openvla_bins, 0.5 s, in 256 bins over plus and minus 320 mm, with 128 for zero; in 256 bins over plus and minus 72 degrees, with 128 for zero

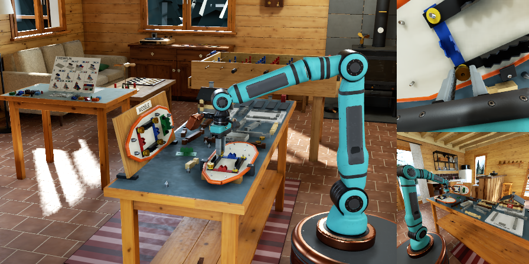R 95 81 2087, 0 96 28, -49 24 -84, 27. Base. Camera 735, 0 -96 -28

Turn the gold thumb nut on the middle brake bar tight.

128 128 128 128 226 157 0 128 128 128
